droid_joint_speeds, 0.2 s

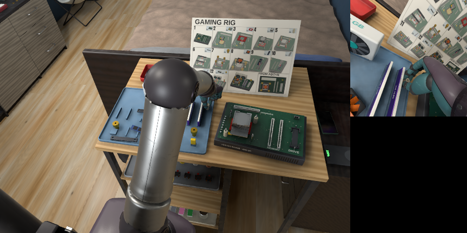R joints 14 29 14 101 -26 15 23, 612 -10 36, 0 0 -100, 100 -5 0, 5, tips 16 37 125, 24 54 126, 7 58 126, -10 40 62, -21 39 56. Torso joints 562. Base. Camera -109 -193 774, 62 28 -73, 33 -94 -8

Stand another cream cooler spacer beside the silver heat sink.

[0.05, -0.04, 0.07, -0.03, 0.02, 0.08, -0.03, 1.00, -0.004, -0.005, 0.003, 0.001, 0.001, -0.005, 0.000, 0.000, 0.000, 0.000, 0.003, -0.008, 0.000, 0.000, 0.000, -0.001, 0.000, 0.000, 0.00]
